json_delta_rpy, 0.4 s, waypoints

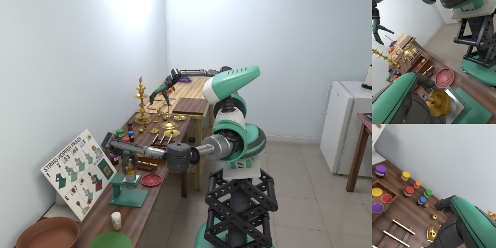R 515 -338 1066, 0 0 -100, 100 0 0, 96, tips 15 -12 123, 21 106 124, 4 106 125, -13 107 122, -28 104 102. L 515 271 954, 1 -2 -100, 29 96 -1, 52, tips 15 -12 124, 24 -79 125, 6 -78 125, -10 -42 56, -22 -42 51. Base. Camera 33 1463 1748, 16 -90 -41, -99 -17 0

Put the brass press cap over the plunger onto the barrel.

{"right": {"position": {"x": 0.5, "y": 0.0, "z": 0.6}}, "left": {"position": {"x": -2.0, "y": -0.3, "z": 0.0}, "rotation": {"roll": 0.0, "pitch": 0.9, "yaw": -48.3}, "grip": 0.39, "thumb": {"thumb_x": 0.2, "thumb_y": -21.8, "thumb_z": -3.7}, "index": {"index_x": -1.3, "index_y": 12.8, "index_z": -1.6}, "middle": {"middle_x": 0.3, "middle_y": 10.6, "middle_z": -2.4}, "ring": {"ring_x": -0.1, "ring_y": -0.2, "ring_z": -0.3}, "little": {"little_x": 0.6, "little_y": 0.5, "little_z": 0.4}}, "base": {"forward": -0.1, "left": 0.0, "turn_left": 0.0}}
